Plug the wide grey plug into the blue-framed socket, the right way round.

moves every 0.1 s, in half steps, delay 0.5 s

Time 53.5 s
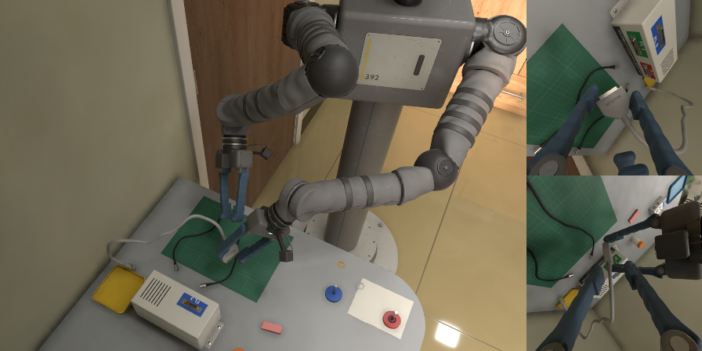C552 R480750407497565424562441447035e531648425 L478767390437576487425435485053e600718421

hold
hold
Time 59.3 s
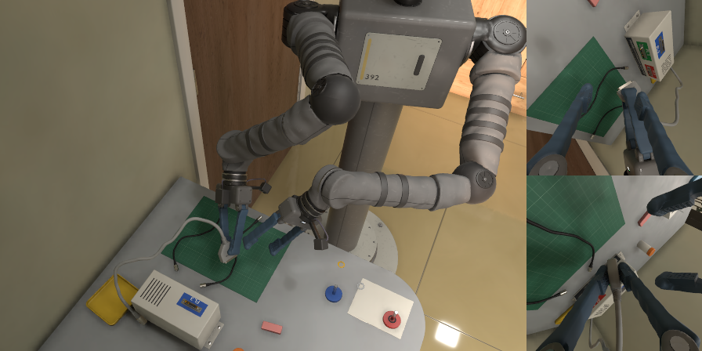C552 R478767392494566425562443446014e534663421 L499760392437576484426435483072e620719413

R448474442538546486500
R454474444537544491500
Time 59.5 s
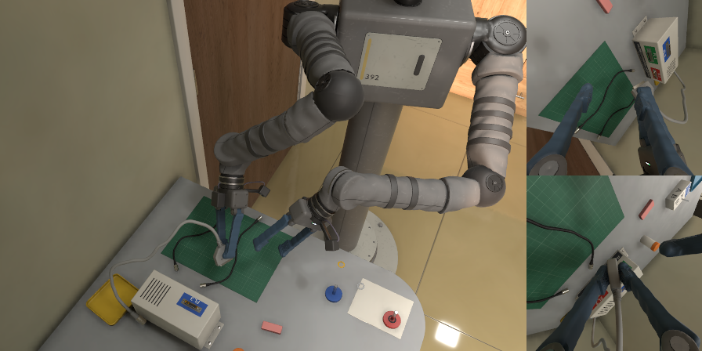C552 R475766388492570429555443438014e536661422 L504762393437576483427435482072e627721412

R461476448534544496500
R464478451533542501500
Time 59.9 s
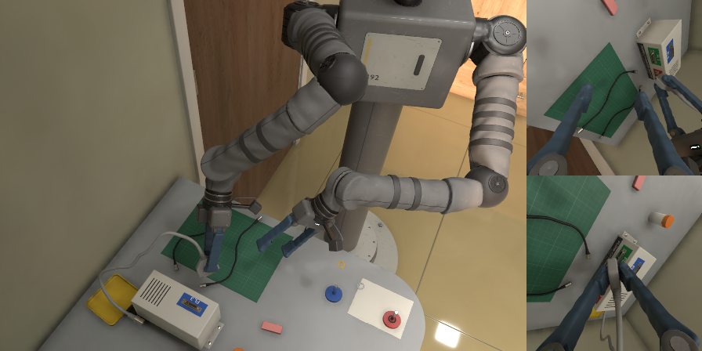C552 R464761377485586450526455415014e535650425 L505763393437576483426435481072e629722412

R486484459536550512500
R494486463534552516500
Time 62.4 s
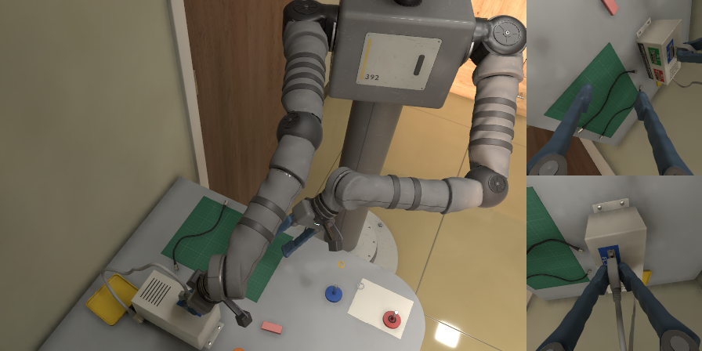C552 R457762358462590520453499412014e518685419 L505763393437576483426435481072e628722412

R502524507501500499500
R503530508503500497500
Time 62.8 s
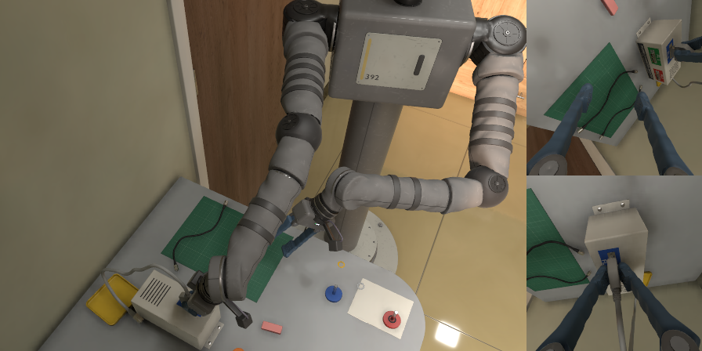C552 R458764358462590520453499412014e517686419 L505763393437576483426435481072e628722412

R506542514
R506542514
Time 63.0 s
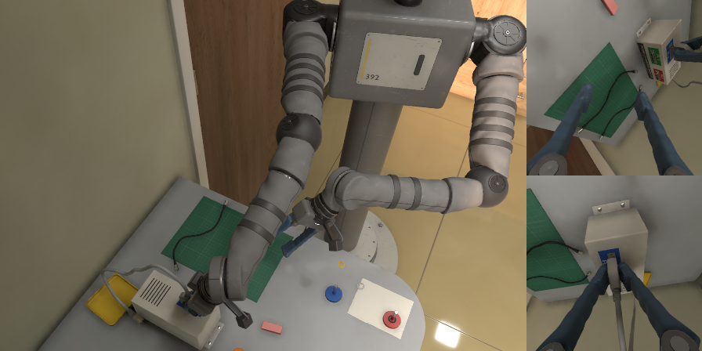C552 R458764358461590520453499412013e518687419 L505763393437576483426435481072e628722412

R506536514
R502524510
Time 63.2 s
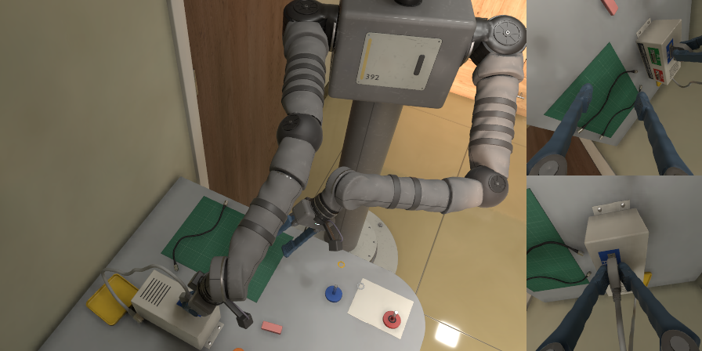C552 R458764358461590520453499412014e518687419 L505763393437576483426435481072e628722412

R500512506503500497500
R497500500500500497500
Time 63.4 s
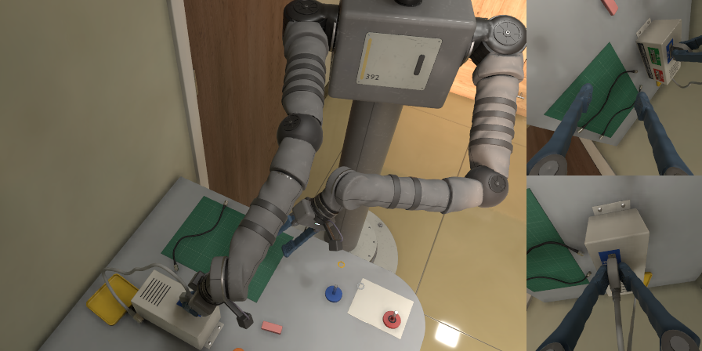C552 R458764358461590520453499412014e518687419 L505763393437576483426435481072e628722412

R497490497499500499500e494486500
R496488496
hold
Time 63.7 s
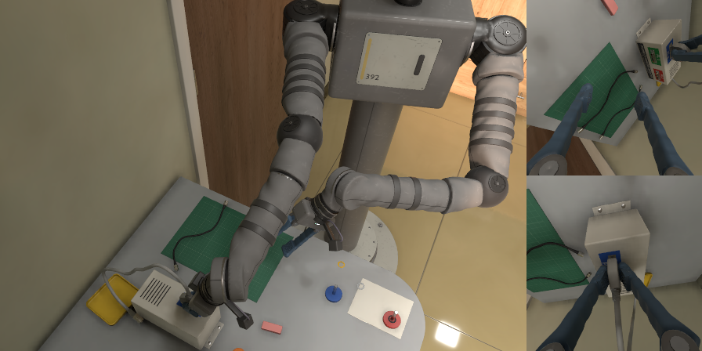C552 R458765358461590520453499412013e518687419 L505763393437576483426435481072e628722412

hold
hold
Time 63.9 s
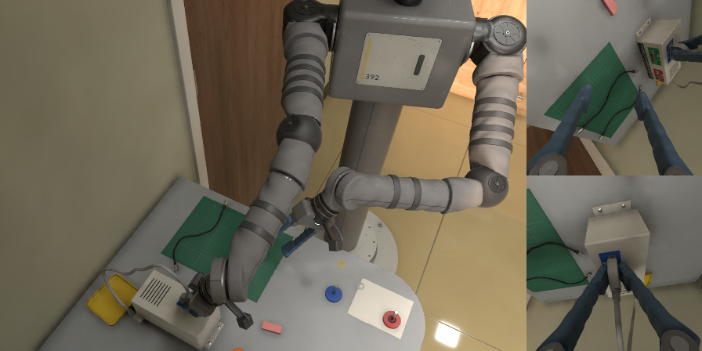C552 R458765358461590520453499412014e517688419 L505763393437576483426435481072e628722412

R497492497
R500496497500500500522
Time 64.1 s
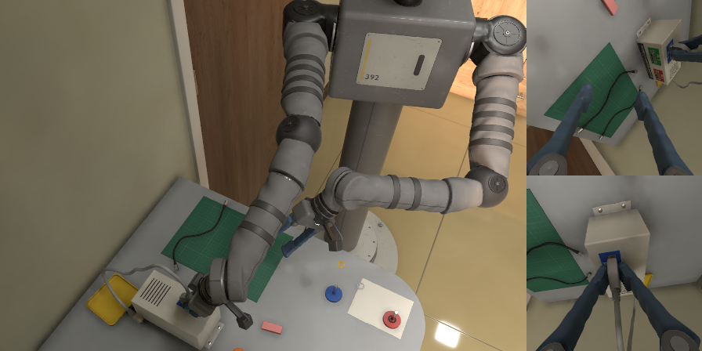C552 R458765358461590520453500412014e517687419 L505763393437576483426435481072e628722412

hold
hold
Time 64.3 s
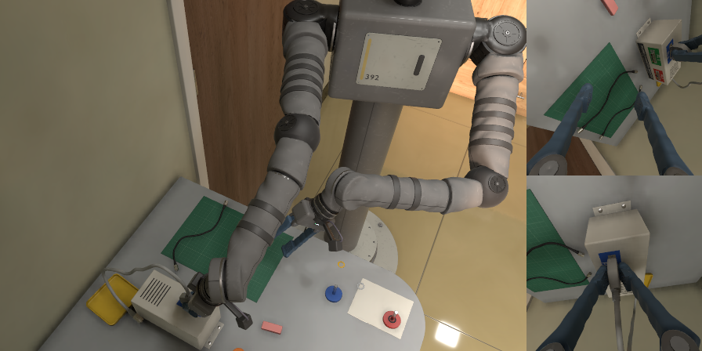C552 R458765358462590520453500412014e516687419 L505763393437576483426435481072e628722412

hold
R500498500
hold
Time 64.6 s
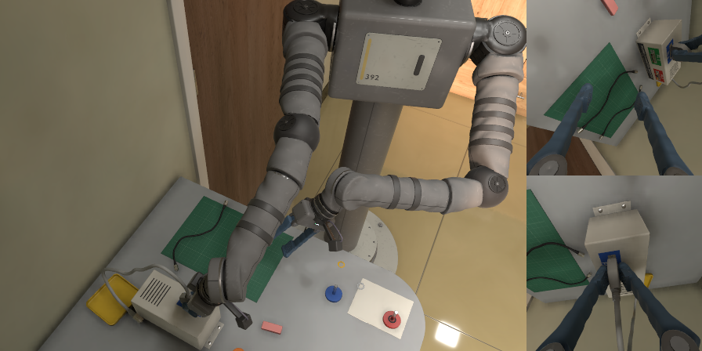C552 R458765358462590520453500412014e516687419 L505763393437576483426435481072e628722412

hold
R503496497
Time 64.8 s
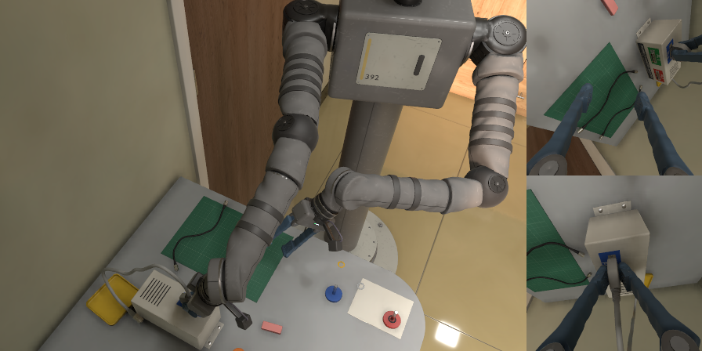C552 R458765358462590520453500412017e515687419 L505763393437576483426435481072e628722412

R506490497
R514470494
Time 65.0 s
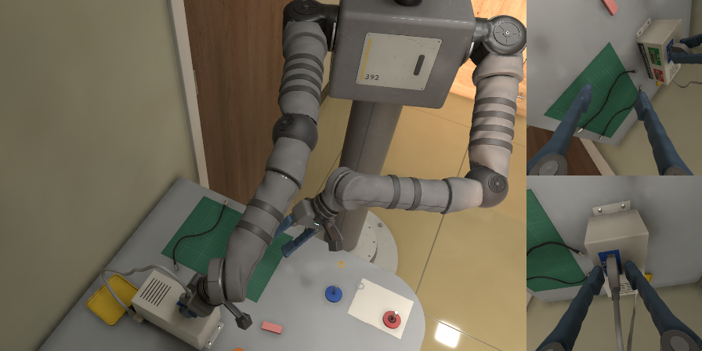C552 R458764358462590520453500412036e515687419 L505763393437576483426435481072e628722412

R522452491499502499500
R532440498496508496500
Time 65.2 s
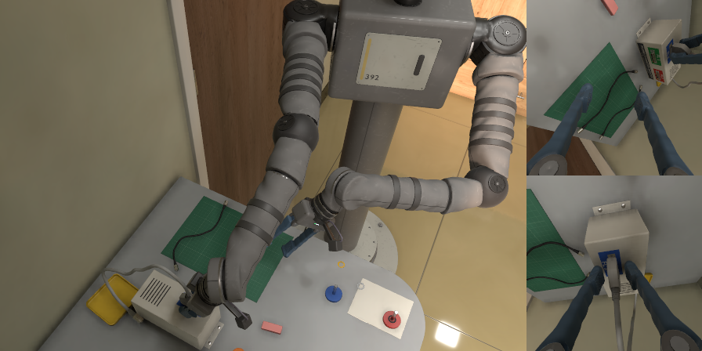C552 R458765358462590520453500412036e516687419 L505763393437576483426435481072e628722412

R540442510493514490500
R543448525488522486500
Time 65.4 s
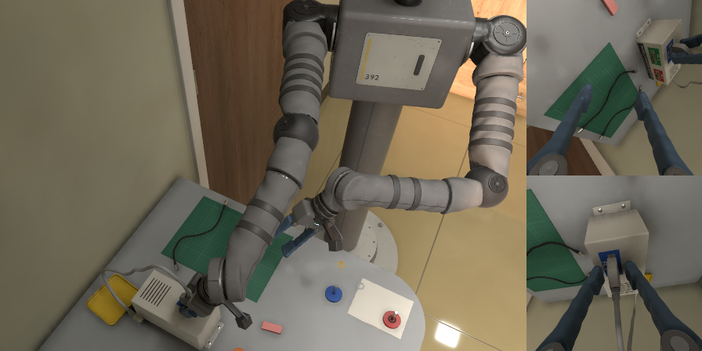C552 R458764358462590520453500412036e516687419 L505763393437576483426435481072e628722412

R545456532487524485500
R533470529490520487500
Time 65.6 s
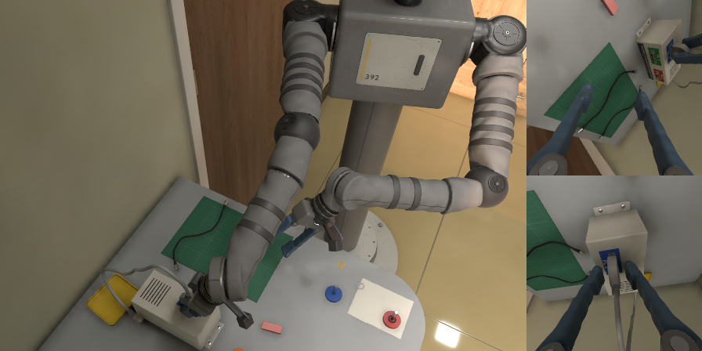C552 R459762357462590520453500412036e517686419 L505763393438576483426435481072e628722412

R520482519494514492500
R509492508497508494500e504478504
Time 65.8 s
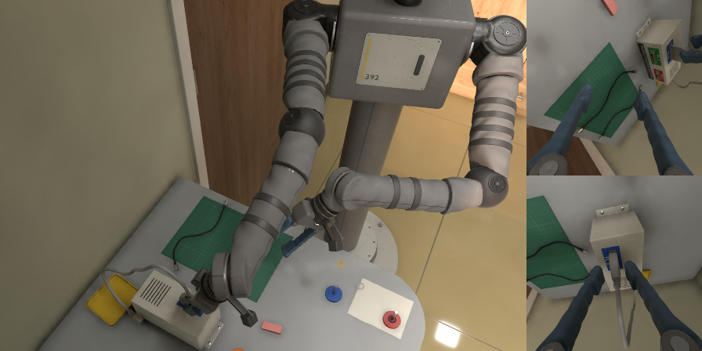C552 R462757357464591519451499413036e519682419 L505763393438576483426435481072e628722412

hold
hold
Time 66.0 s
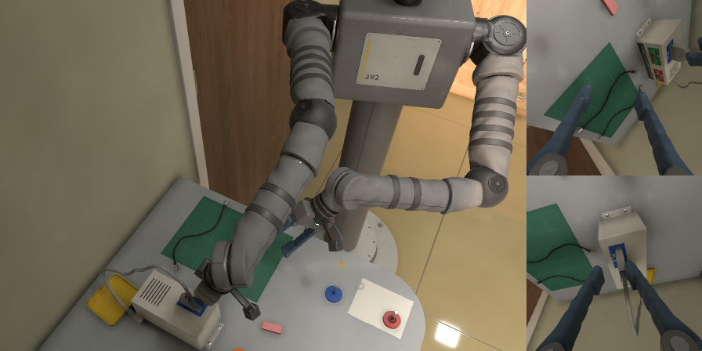C552 R466751360470594517444498417036e527673419 L505763393437576483426435481072e628722412

hold
hold
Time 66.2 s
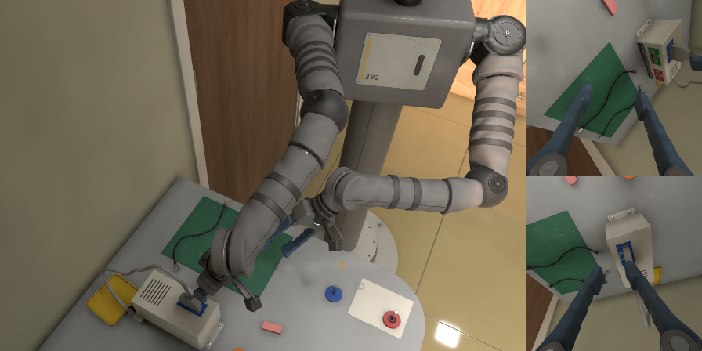C552 R468750361473595516441497419036e529671419 L505763393437576483426435481072e628722412

R501500501500502500488
R503498506499504499500
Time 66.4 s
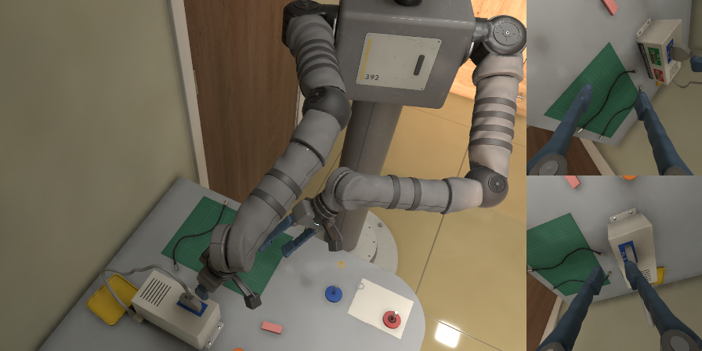C552 R469749362475595516439497421036e530669420 L505763393437576483426435481072e628722412

R506496514493514493500
R510492524487524488500
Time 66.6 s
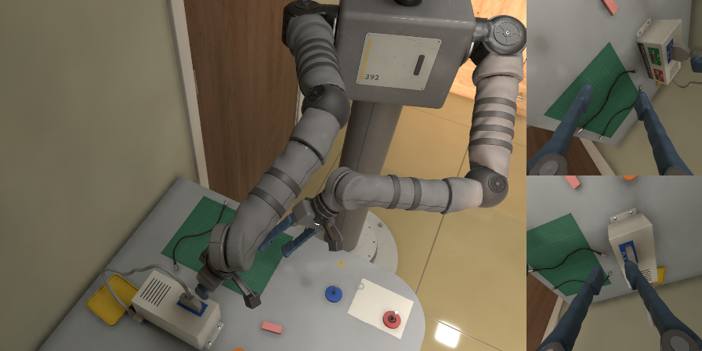C552 R469749362475596516439497421036e530668420 L505763393437576483426435481072e628722412

R506492534478536482500
R497494541473544479500
R478502546468550481500e502442516
